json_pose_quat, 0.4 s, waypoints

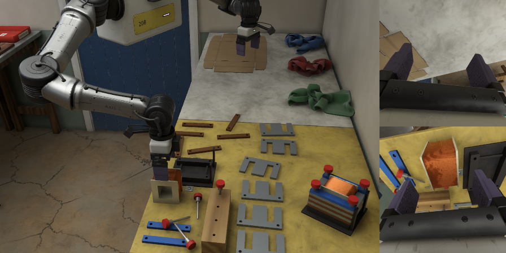R 501 -385 123, 0 -1 -100, -57 82 0, 94. L 262 364 179, 0 0 -100, 0 -100 0, 94. Base. Camera 1146 -953 793, -58 61 -54, 74 67 -4
{"right": {"position": [0.501, -0.385, 0.123], "rotation": [0.001, 0.296, -0.955, 0.003], "gripper": 0.094}, "left": {"position": [0.262, 0.364, 0.179], "rotation": [0.000, 1.000, 0.000, -0.001], "gripper": 0.094}, "base": [0.000, 0.000, 0.000]}

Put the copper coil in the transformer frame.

{"right": {"position": [0.501, -0.385, 0.075], "rotation": [0.001, 0.292, -0.956, 0.002]}}
